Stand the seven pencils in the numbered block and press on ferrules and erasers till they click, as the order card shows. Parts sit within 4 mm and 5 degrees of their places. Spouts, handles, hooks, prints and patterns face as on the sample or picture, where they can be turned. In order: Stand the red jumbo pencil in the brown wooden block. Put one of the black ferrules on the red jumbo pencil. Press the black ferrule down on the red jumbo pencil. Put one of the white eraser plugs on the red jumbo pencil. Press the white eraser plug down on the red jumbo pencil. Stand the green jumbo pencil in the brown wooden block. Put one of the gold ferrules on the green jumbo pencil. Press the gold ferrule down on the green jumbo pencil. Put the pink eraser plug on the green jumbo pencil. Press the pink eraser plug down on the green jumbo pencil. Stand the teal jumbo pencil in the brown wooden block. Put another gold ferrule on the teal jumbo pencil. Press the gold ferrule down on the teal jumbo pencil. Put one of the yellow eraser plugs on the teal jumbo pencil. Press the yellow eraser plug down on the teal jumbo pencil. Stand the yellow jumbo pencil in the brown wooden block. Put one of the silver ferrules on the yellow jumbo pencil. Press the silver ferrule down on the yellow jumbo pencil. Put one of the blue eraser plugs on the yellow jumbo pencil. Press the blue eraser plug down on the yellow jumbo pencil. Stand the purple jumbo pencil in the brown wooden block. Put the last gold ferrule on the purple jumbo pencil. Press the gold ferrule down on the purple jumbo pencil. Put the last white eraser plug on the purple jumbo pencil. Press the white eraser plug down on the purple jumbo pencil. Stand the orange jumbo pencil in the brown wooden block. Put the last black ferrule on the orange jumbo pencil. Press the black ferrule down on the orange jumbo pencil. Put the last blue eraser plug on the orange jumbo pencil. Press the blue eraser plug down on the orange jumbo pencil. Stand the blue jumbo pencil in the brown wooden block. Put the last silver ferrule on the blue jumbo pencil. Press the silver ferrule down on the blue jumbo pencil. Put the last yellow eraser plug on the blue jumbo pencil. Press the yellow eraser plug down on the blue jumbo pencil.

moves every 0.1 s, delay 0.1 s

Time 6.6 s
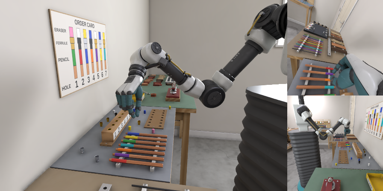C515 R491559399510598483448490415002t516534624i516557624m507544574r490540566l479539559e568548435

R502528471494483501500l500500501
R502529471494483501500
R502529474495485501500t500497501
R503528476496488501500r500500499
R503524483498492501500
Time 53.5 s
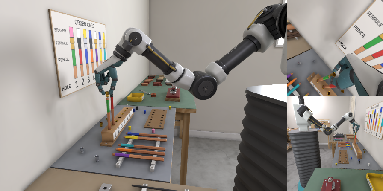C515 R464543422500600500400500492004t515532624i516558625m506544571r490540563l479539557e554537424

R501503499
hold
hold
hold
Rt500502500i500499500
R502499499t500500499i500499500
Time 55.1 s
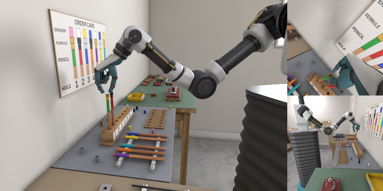C515 R463541422500600500400500492004t515533624i516560626m507544574r490540566l479539559e553536424

R502500499t500503500i500495500
R502500499t500503500i500496500
R501500499t500503500i501495500
R501500499t500504501i501496500
R501504499
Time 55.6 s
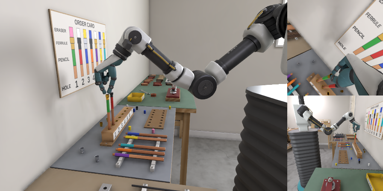C515 R463542422500600500400500492000t515538624i517553626m507544574r490540566l479539560e554536424

R502509499t500505500
R502515499t500504498i500495498
R502522499t501507497i501490497m500500497r500500497l500500498
R501526500l501500497
R500527500m500500497r500500497
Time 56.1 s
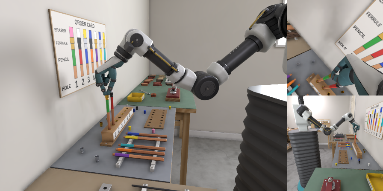C515 R464543422497600500400497492000t514542623i517552626m507544573r490540565l478539558e555537424

R500520499m500500497r500500497l501501497
R500513499500500496500m500500497r500500497
R500512499m500500497r500500497l500500498
Rm500500497r500500497l500500498
Rm500500497r500501498l500500498
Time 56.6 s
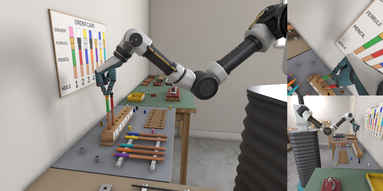C515 R463543422499600500400499493000t514541624i517551626m507544568r490540560l479540555e554537424

R501512499m500500497r500501498l500501498
R501510499m500501498
R501502499r499501499
R502492499
R511486501r500501499
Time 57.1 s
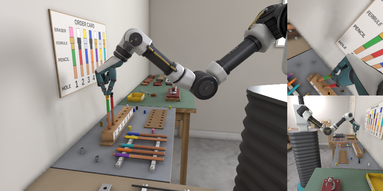C515 R464543423500600500400500493000t514541624i517551626m507545565r490541558l479541552e554537424

R523484503500500501500
R536498507t501502499i500497499m500499502r500500501l500500501
R542513510t501494500i499507500m500499505r500498503l500500503
R541527512t501489500i498515500m500500506r500500505l501497505
R538535513t501489501m500500506r500499504l501498506
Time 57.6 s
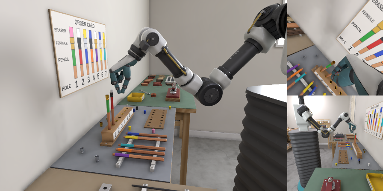C515 R479544426499600500400499493000t515538624i516553625m507544568r490541560l478541554e562544429

R536539513i499509500m500500502
R537539513t500497500m500500502r500500502l500500502
R538539513m500500502r500500502
R538538513r500500502
R535538512r500500502
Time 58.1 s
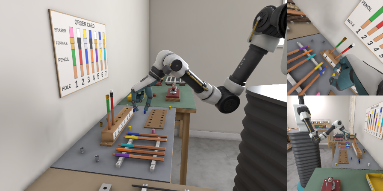C515 R499565434499600500400499493011t515529624i515565625m507544573r490540564l479539559e588558444

R532537511
R521531507
R510522502
R503512499500500499500
R500504499
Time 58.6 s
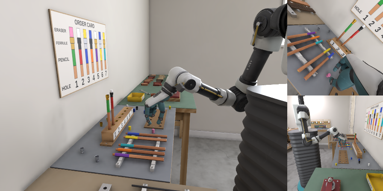C515 R511582438500600500400499492011t515529624i515565625m507544574r490540566l479539559e608560454

hold
hold
hold
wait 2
R499499498
hold
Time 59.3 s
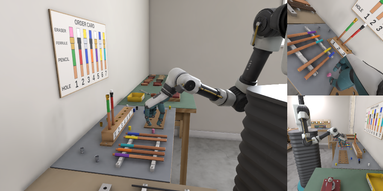C515 R510582438500600500400500492011t515529624i515565625m507544574r490540566l479539559e609560454

R500499499
hold
hold
R499506499
R498513498
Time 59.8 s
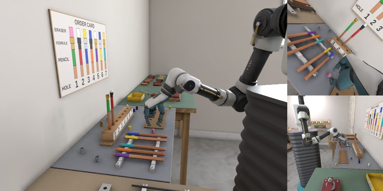C515 R510582438500600500400500492011t515529624i515565625m507544574r490540566l479539559e608560453

R498515498
R499512499t500504500i501495500
R500507499
R501502499t500504500i501495500
Rt500504500i500495500
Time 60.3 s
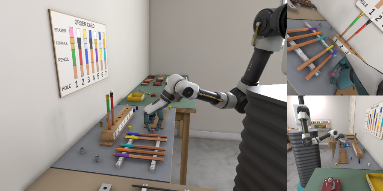C515 R509589438500600500400500493006t515532624i516561625m507544574r490540566l479539559e610561451

R500499499i500495500
Rt500504500i500495500
Rt500501500i500497499
R500497499t500502499m500500499r500500499l500501499
R500490499m500500498r500500498l500501498
